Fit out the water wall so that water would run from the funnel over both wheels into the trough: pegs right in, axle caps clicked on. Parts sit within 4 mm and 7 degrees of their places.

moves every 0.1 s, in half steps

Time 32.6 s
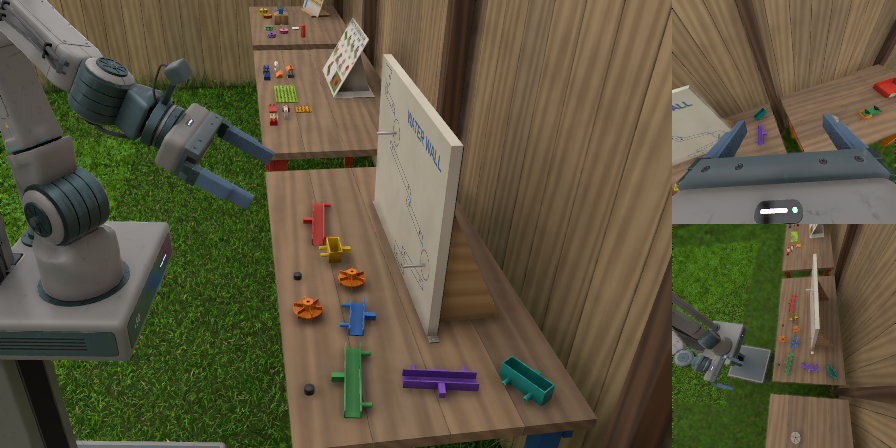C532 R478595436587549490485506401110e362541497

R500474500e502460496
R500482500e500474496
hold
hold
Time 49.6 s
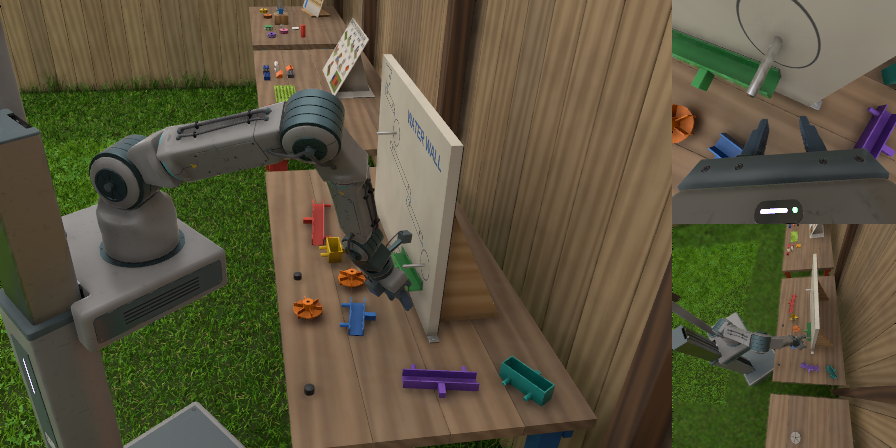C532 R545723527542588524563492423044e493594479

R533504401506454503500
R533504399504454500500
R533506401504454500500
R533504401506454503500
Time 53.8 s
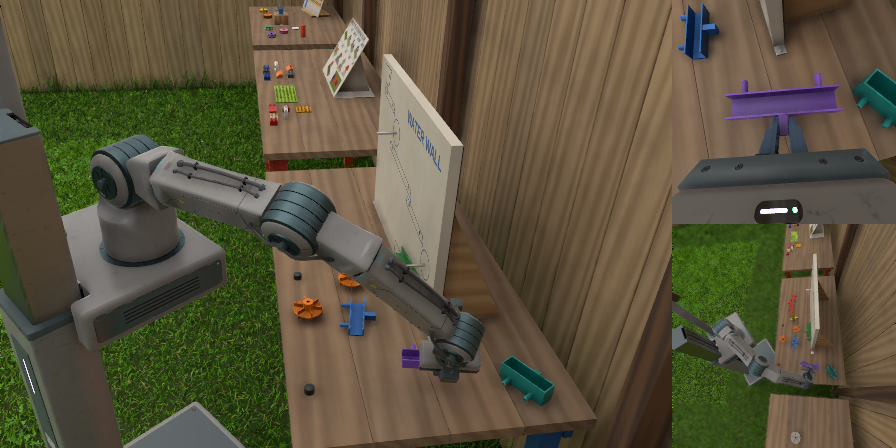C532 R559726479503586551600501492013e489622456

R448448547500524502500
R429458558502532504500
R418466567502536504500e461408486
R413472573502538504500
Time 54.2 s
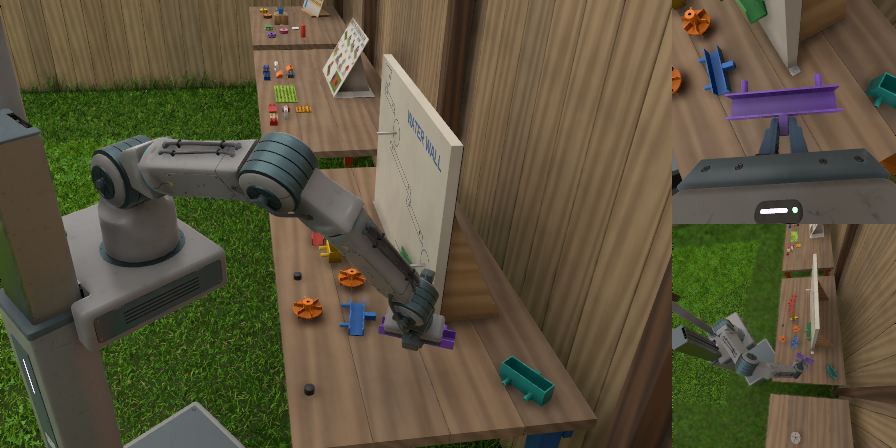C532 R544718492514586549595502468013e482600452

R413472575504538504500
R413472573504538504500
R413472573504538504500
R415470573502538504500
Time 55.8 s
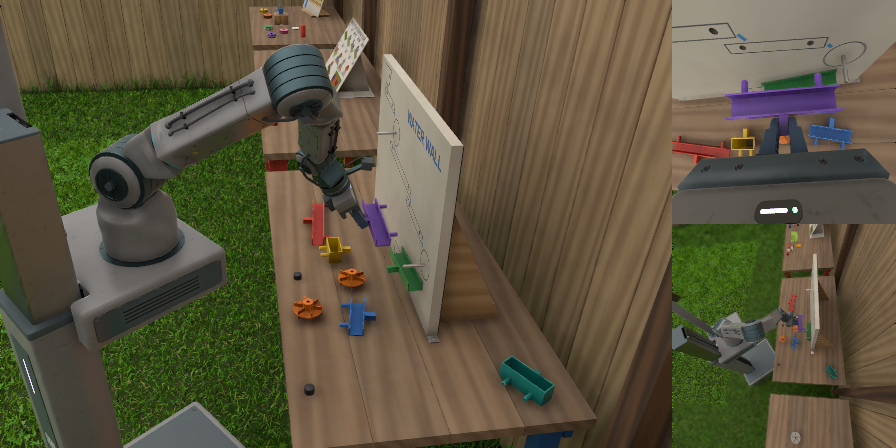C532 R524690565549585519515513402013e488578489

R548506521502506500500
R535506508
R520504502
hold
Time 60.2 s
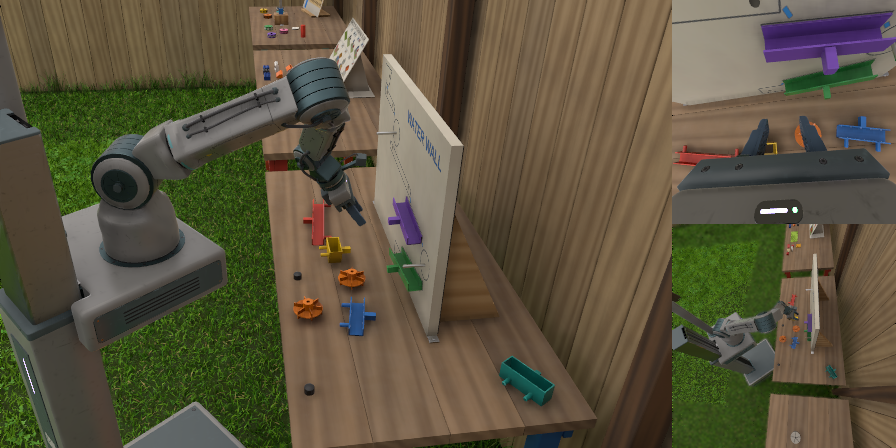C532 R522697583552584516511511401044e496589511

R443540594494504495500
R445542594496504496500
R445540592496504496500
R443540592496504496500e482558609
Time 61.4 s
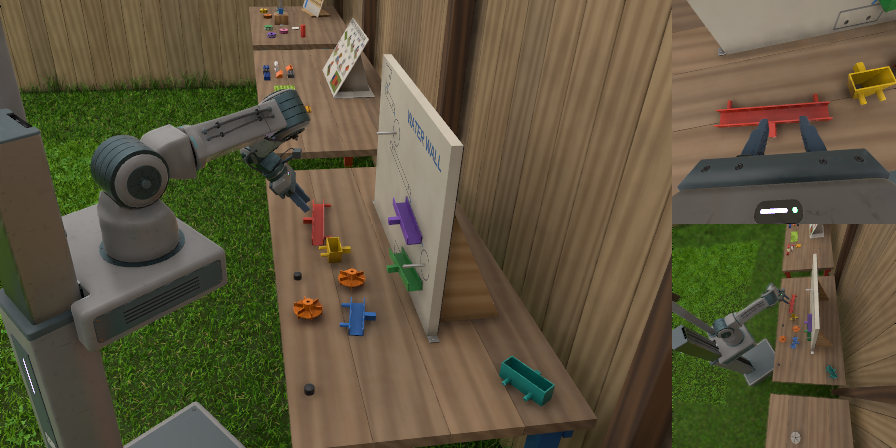C532 R485724644562578502502501400044e474626575

R477516540
R488508521
R497502508
hold
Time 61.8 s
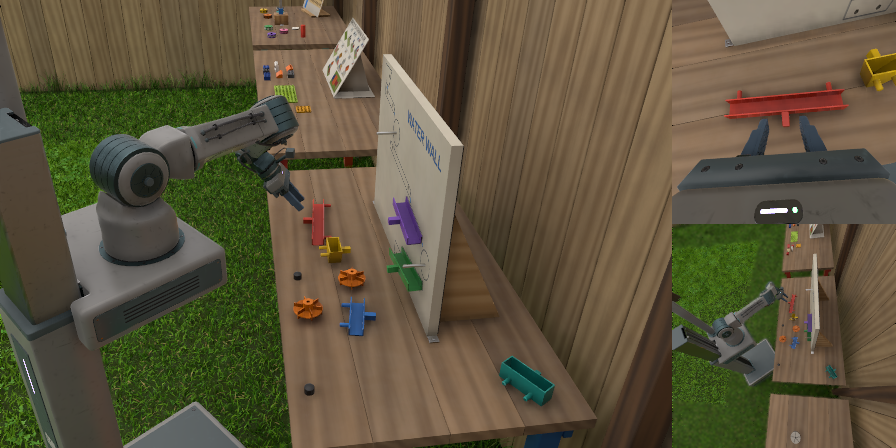C532 R482726649563578501501500400044e469630580

hold
hold
hold
R502502500
R504510498
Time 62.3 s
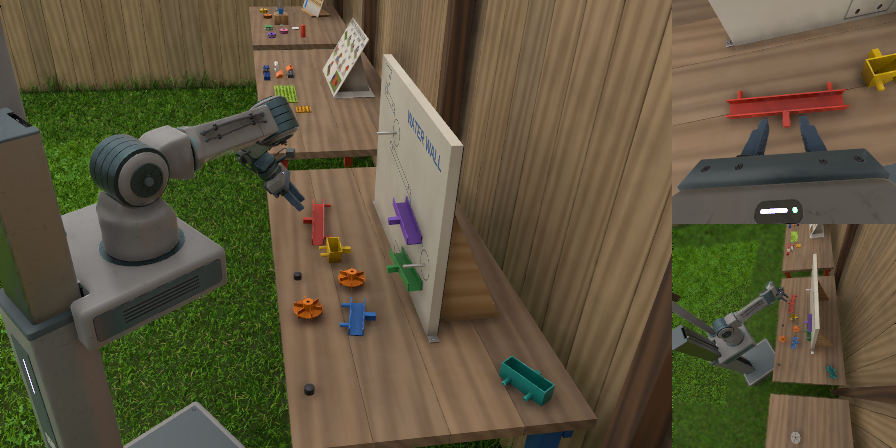C532 R482727649563578501501500400044e469630580

R510524497498500500500
R514538498
R516546500
R518548500
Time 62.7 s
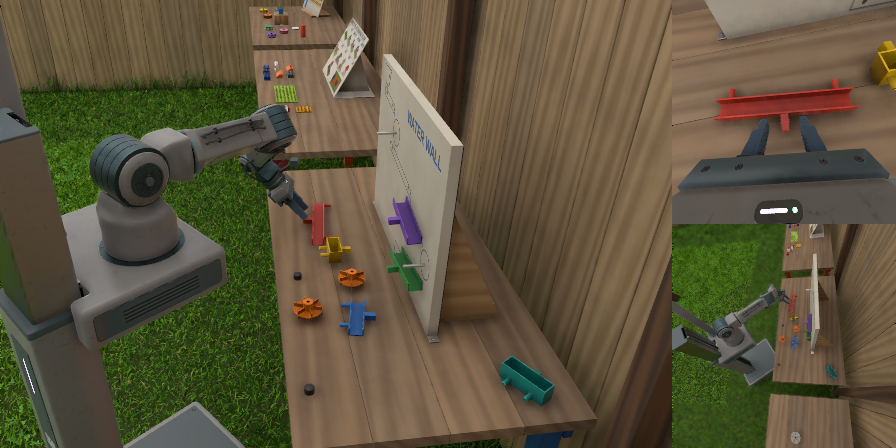C532 R485735649563578500501499400044e468635580

R516540500
R512530499
R506516499
R502508498
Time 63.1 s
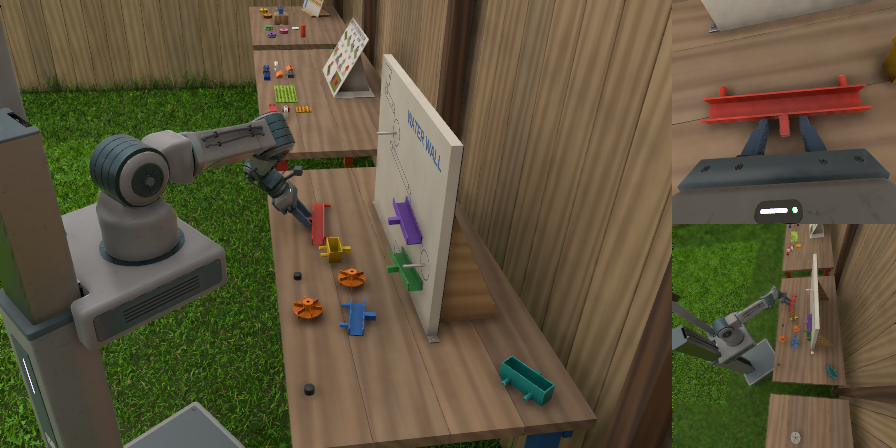C532 R487740649563578500501499400044e467640581

hold
hold
R500500500500500500460
R500500500500500500460
R500500500500500500460
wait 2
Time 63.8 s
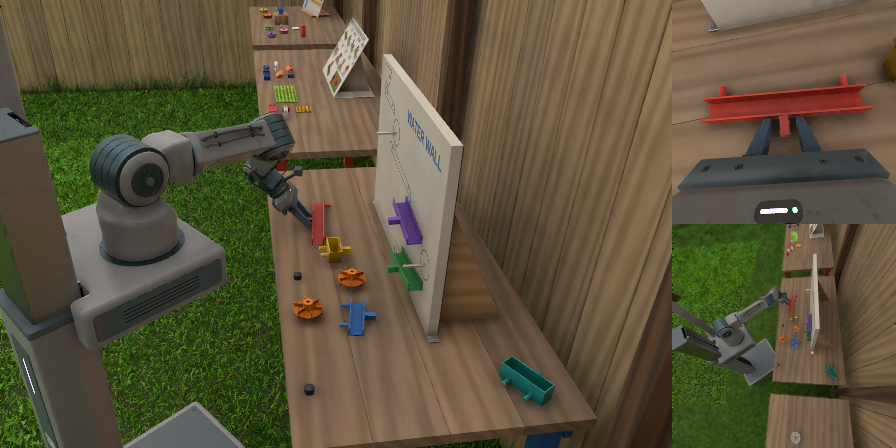C532 R487741649563578500501499400020e466641581

R500500500500500500465
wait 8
R500496500
R500490498
R505472494
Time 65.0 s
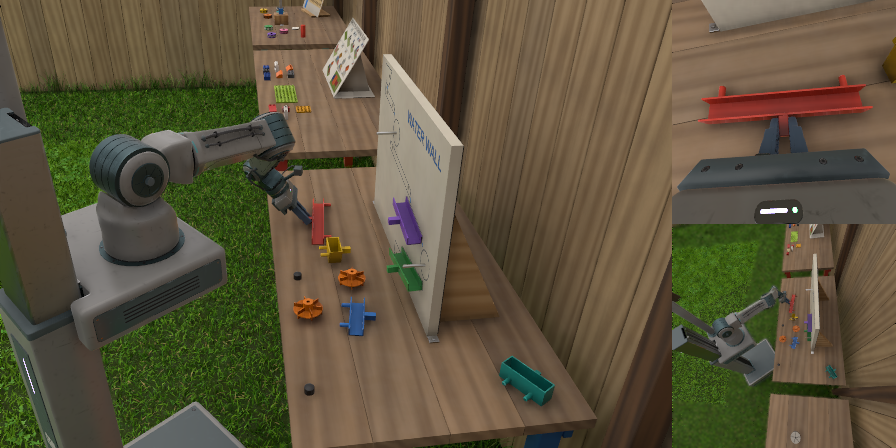C532 R487740649563578500501499400013e467640581

R509454489502498500500
R523434476
R536424464502498500500
R548418453504496500500e561426438
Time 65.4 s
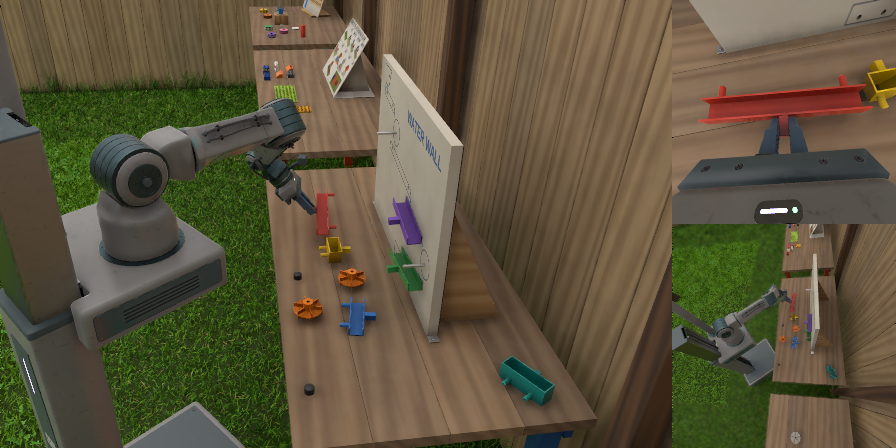C532 R492727644563578502503501400013e475628575

R552418445506494501500
R555420442506496501500
R555420442506496499500
R555420442504496498500
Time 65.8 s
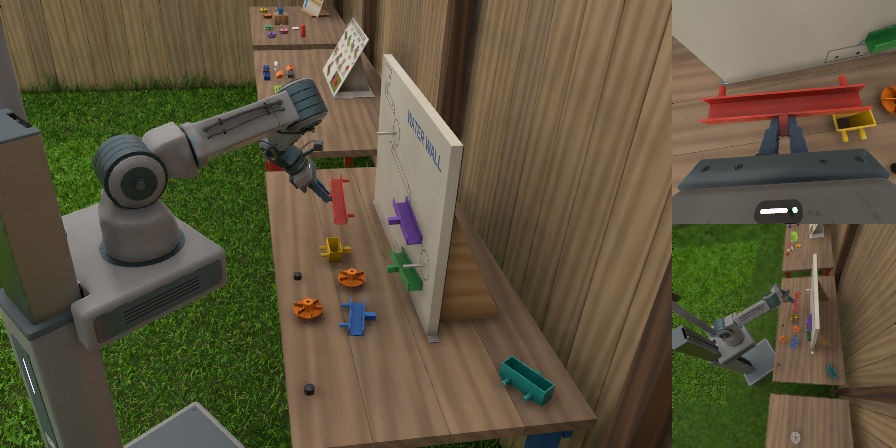C532 R503710633563578508506506400013e486612559

R555420442504496500500
R555420442506496501500
R555420444506494501500e520436410
R555420444506494501500
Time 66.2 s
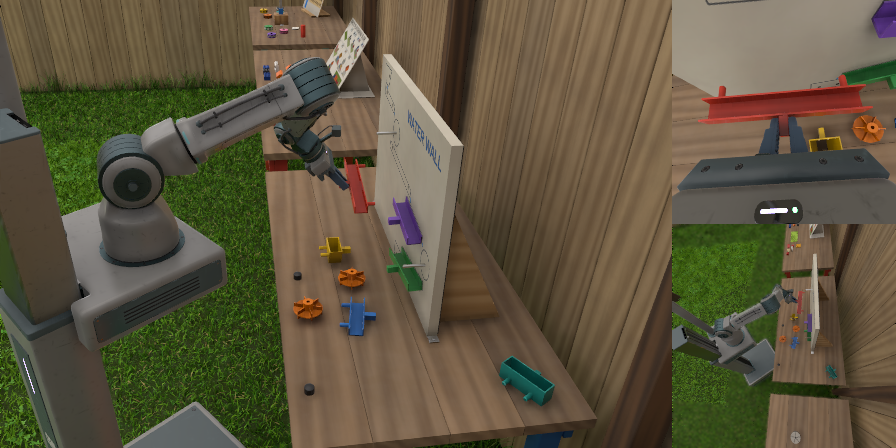C532 R514695622562577513509509401013e492596541

R555424444504496500500
R546434451504496500500
R536446462504496500500
R525464477
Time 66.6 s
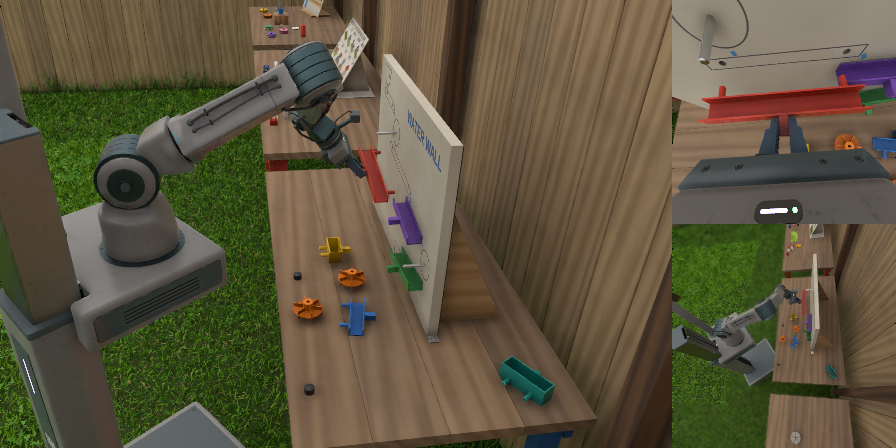C532 R525679610561577519513513402013e492585525

R513482487
R504496496
hold
hold
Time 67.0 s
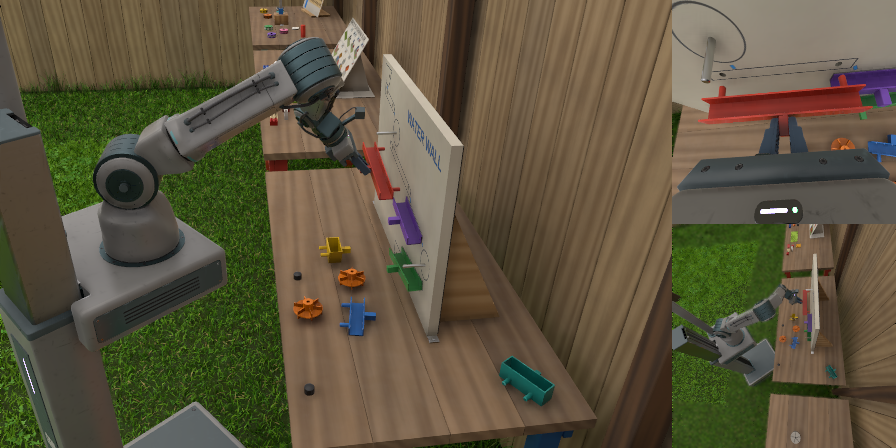C532 R527676608561577519513514402013e491583523

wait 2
R502498500
R508496501
R518496502
R524496503
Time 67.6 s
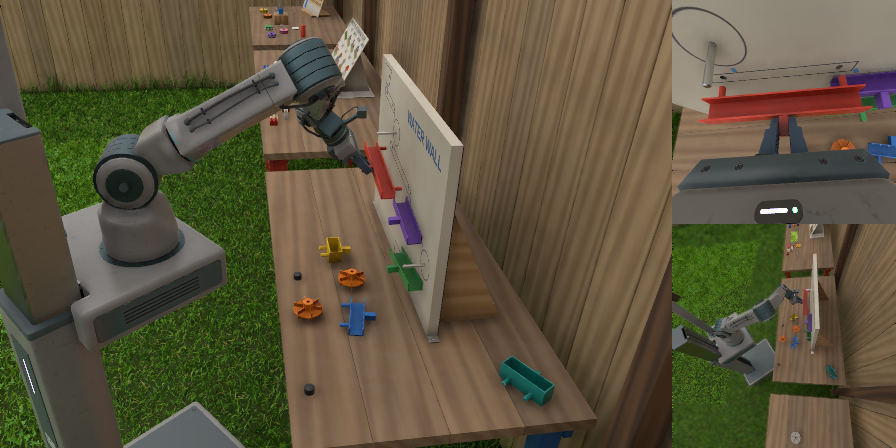C532 R528676609561577519513514402013e491583523

R526498503502500500500
R522498502
R516500502
hold
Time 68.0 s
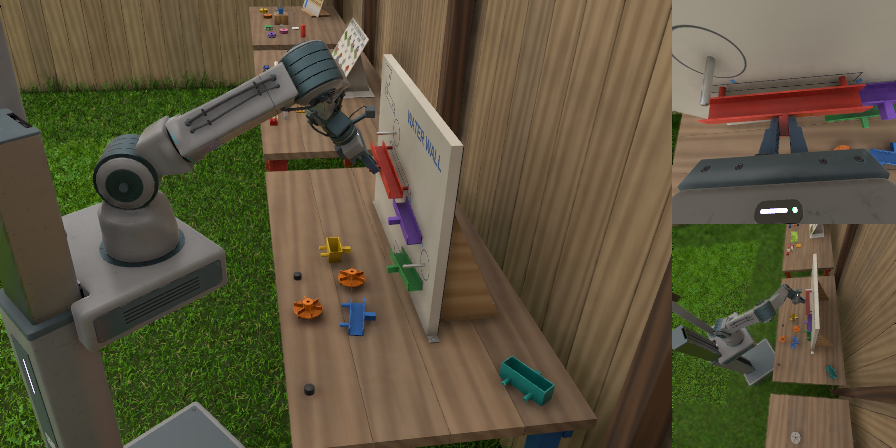C532 R533676609560578519514514402013e492584523

R504498500
hold
hold
R504498500
R508498501
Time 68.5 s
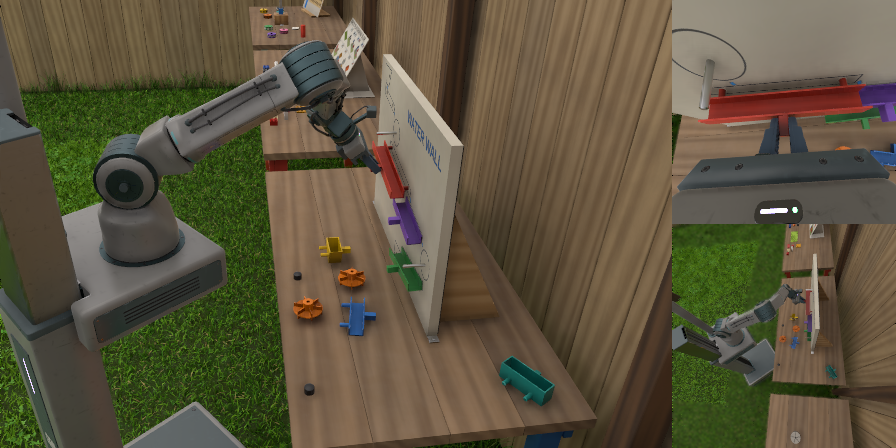C532 R534676609560578519514514402013e492584523

R516498504
R522498504
R520498502
R512498501
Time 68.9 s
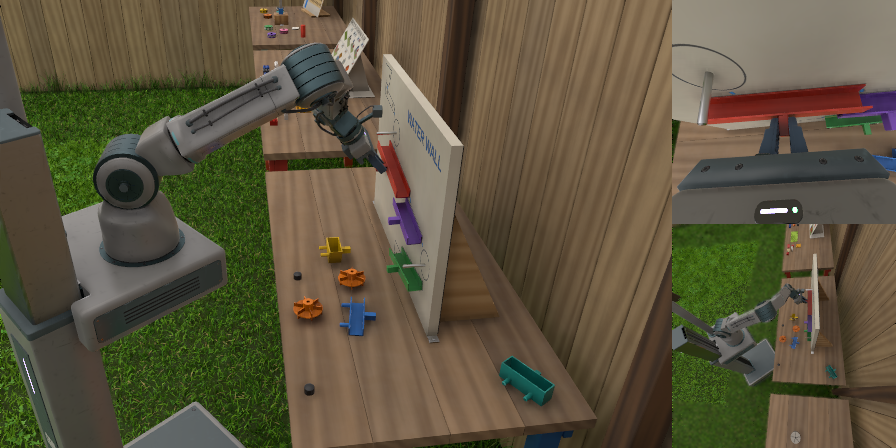C532 R537676610560578519513514402013e493586523

hold
hold
R506498501500500498523
hold
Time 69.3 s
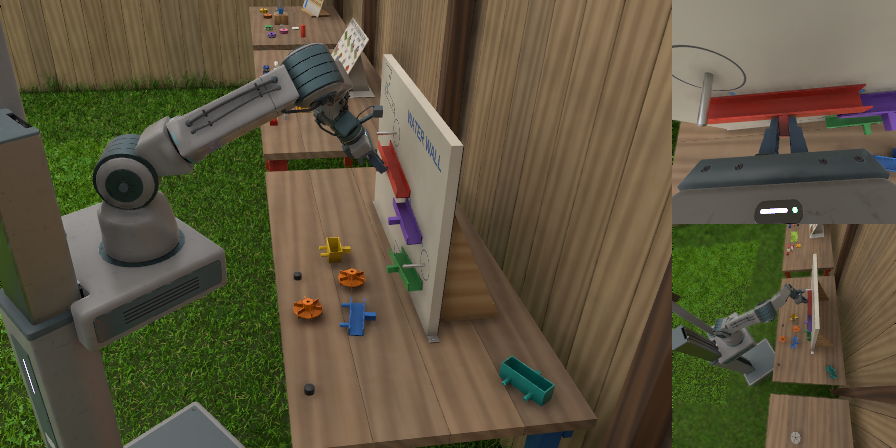C532 R538676610560577519513514402022e493586523

hold
hold
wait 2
R498500500
R490500497
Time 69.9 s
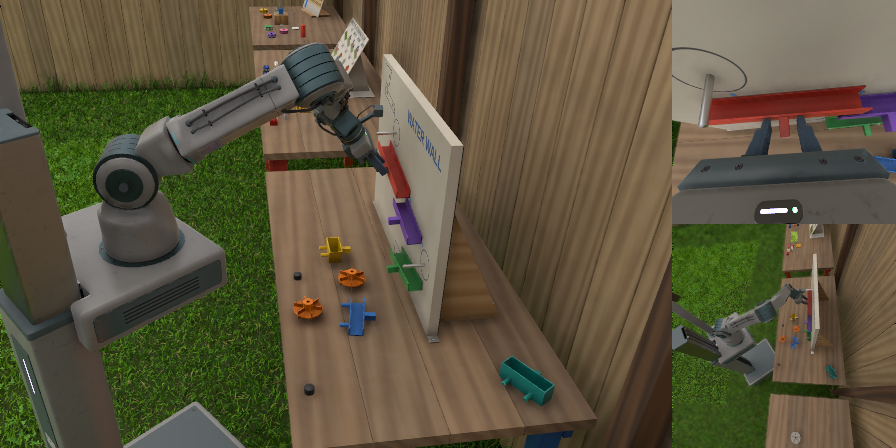C532 R538676610561577519513514402036e493586523

R472500495500498500500e499496492
R453498491500494502508
R436504479499486506500
R427512468497474510500
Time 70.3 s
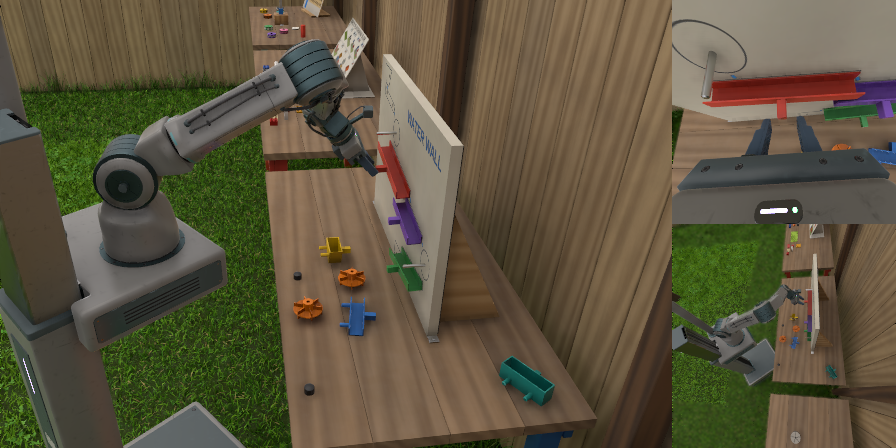C532 R531675608559578521516514402036e492583520

R426522456494460513500
R429530448492448519500e496484425
R430532442488442521500e494486427
R430532440486440521500e489482438
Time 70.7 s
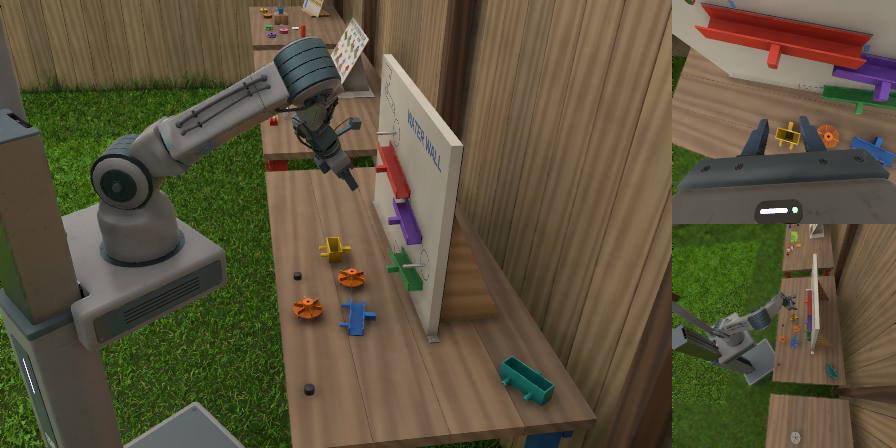C532 R514681597538586534549512413044e490579506

R428534438484438518500e487482450
R431534436482438516500e489488458
R433534434478440514500e496500461
R437532435479440512500e504516460
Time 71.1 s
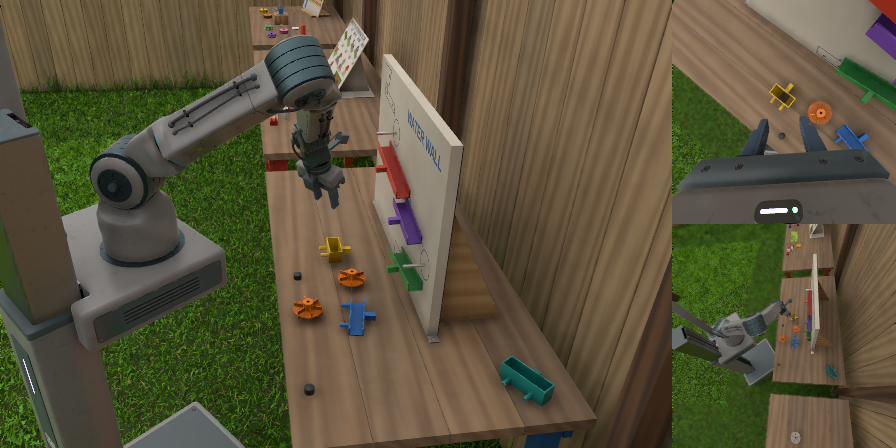C532 R499688584513593533580510441044e488576496

R453534436477438509500e512530461
R473536439475438507500e520542468
R498538443475438503500
R520538450476438501500
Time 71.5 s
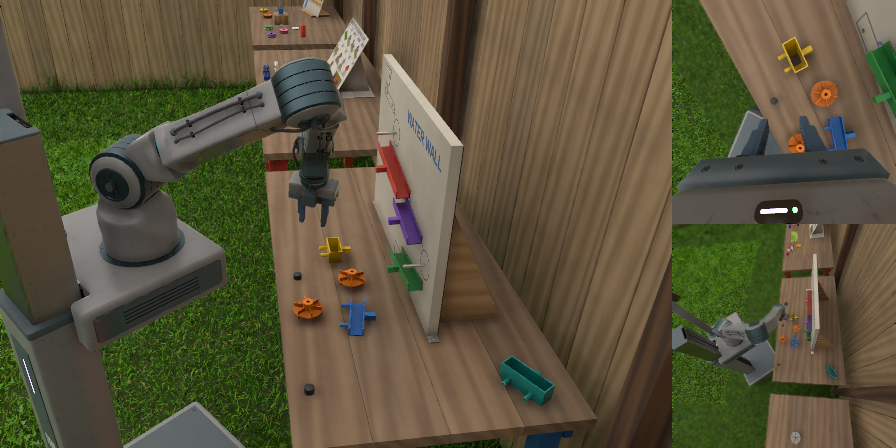C532 R492695571496598519598508480044e492584490

R532540451474438499500
R538540452472438497500
R540540452475438493500
R542540452477438489500e512522521
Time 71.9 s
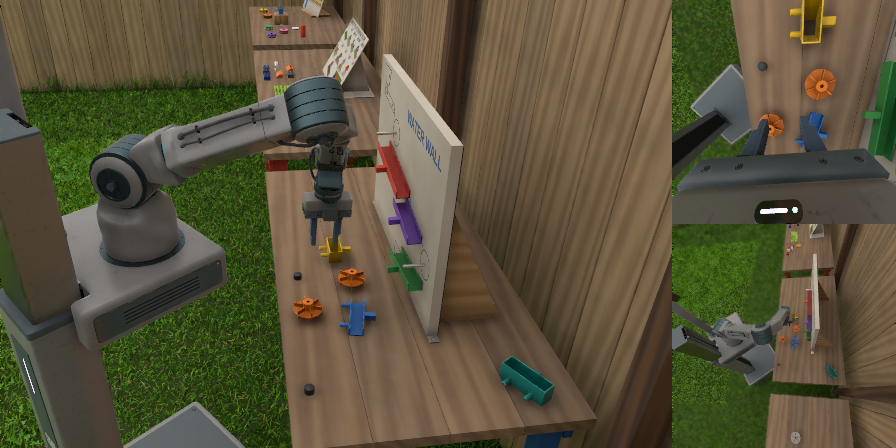C532 R500704560494600497597506524044e496591492

R543538455477438485500e510518521
R545538455478438483500
R547538457480438482500
R547538457482438482500
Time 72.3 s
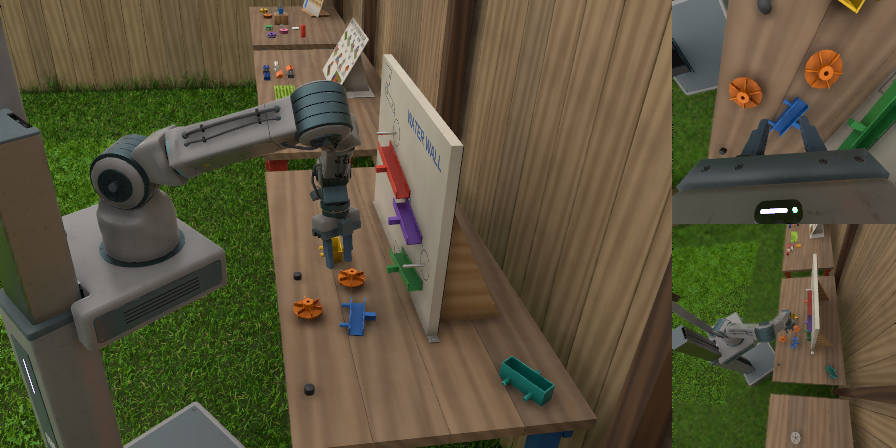C532 R509713550510598483576503564044e497594497

R547536459484438480500e503506506
R547536461489438477500e504512496
R546536463491438475500e505516489
R546534465493440475500e504518480
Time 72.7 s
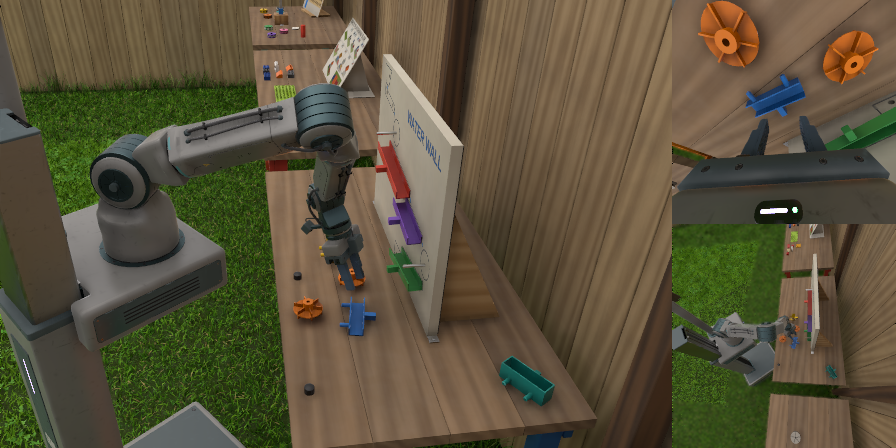C532 R518720543531594483545502589044e498596497

R540530470496448479500e503522472
R531524477498458484500e502522468
R520516486499472488500e501516474
R511508493501486492500
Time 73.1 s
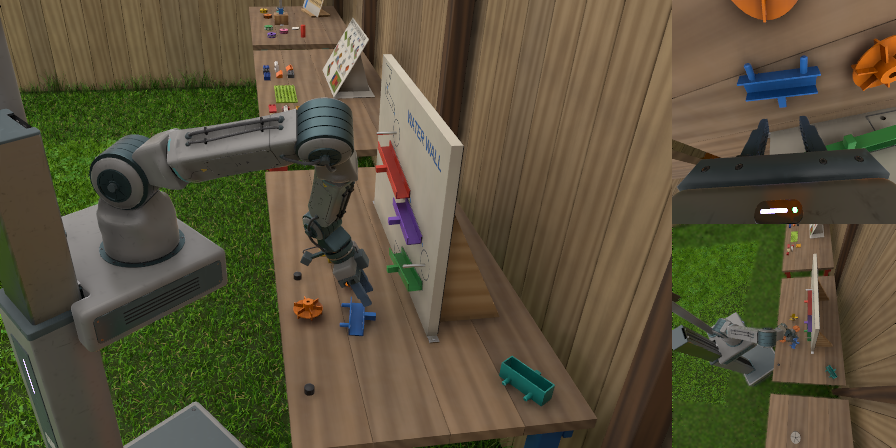C532 R526726537549587495509500600044e499601491

hold
hold
R500500500500500500500
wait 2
R500504500
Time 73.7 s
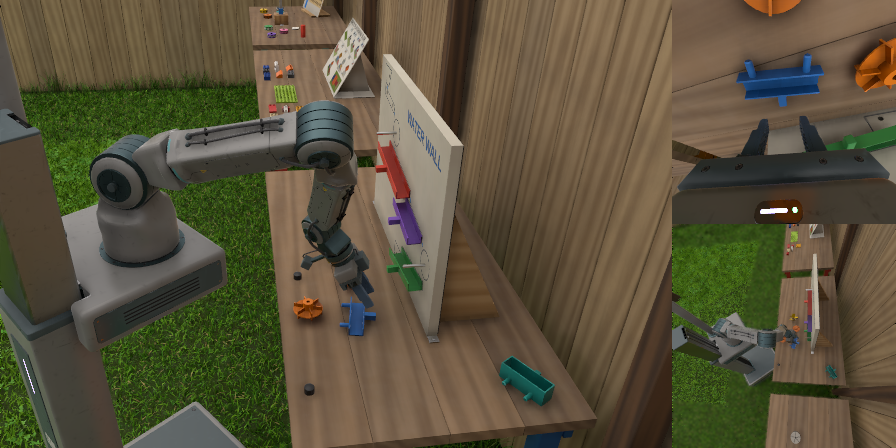C532 R527726537550587497507500600044e499601490

R502510500
R504524498
R506538499
R508546499
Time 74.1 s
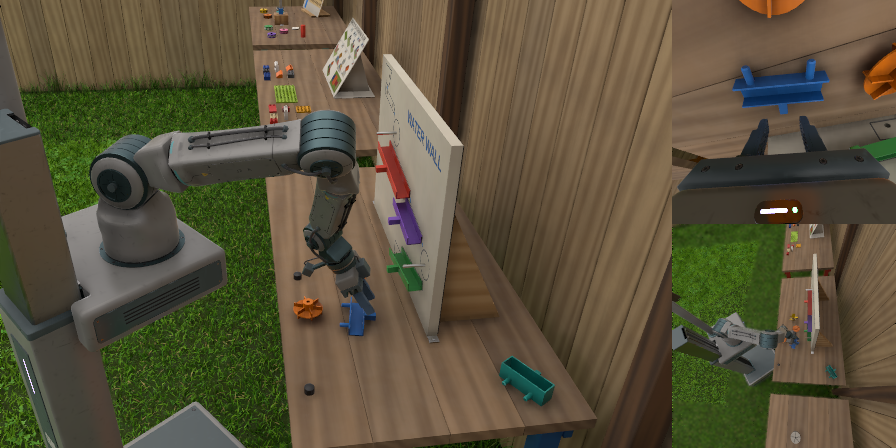C532 R528733536550587496507500600044e500606491

R510548499e510546499
R510540499e507540495
R508530497
R504516498
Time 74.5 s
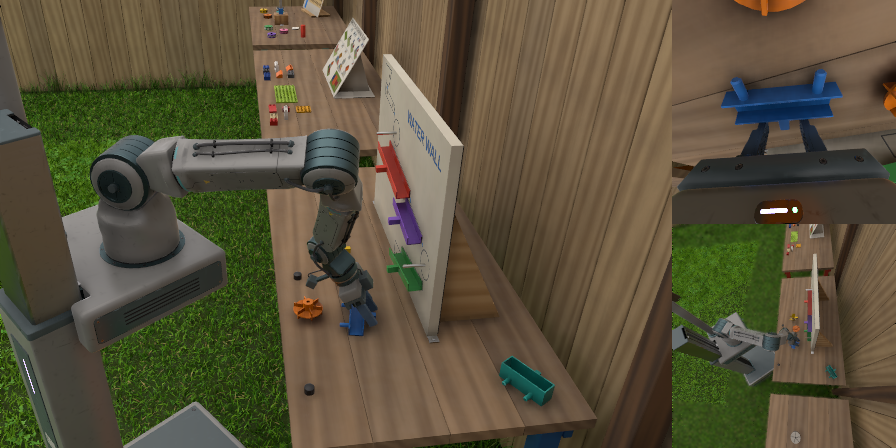C532 R529740536550587496507500600044e502614491

R502506500
hold
hold
R500500500500500500460
R500500500500500500460
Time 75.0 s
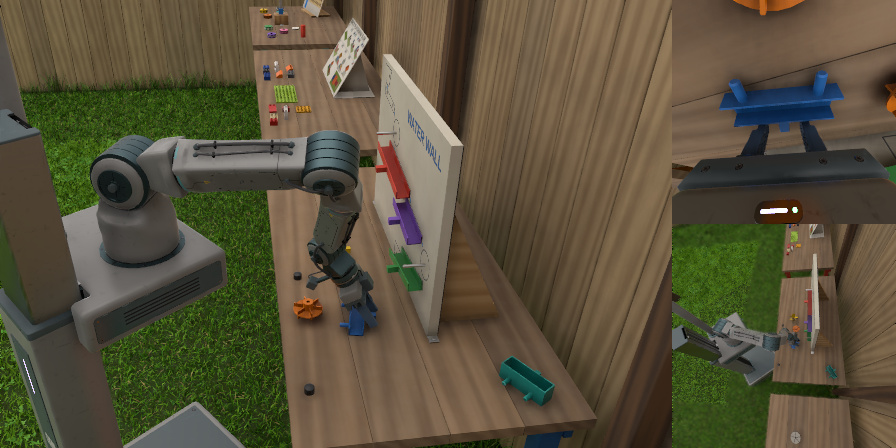C532 R530741536550587497507500600044e502615491

R500500500500500500460
R500500500500500500486
hold
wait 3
R500496500
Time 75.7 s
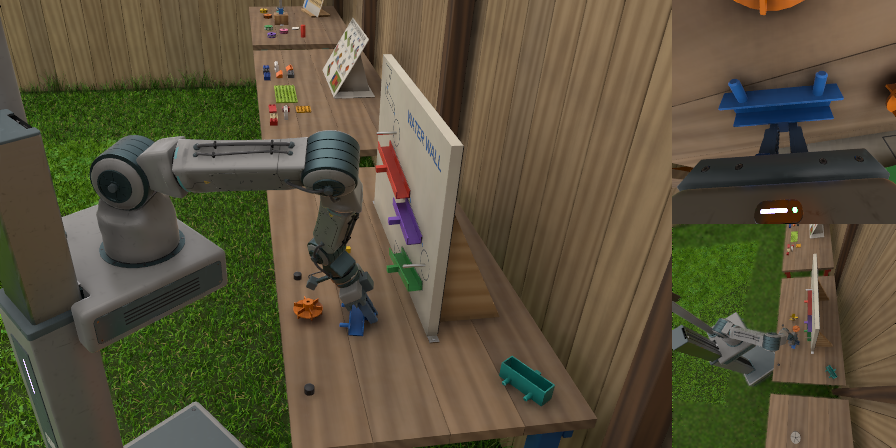C532 R530741536550587497507500600013e502615491

R500490500500498500500
R498476502500494500500
R496468500500488500500
R494468501500472500500
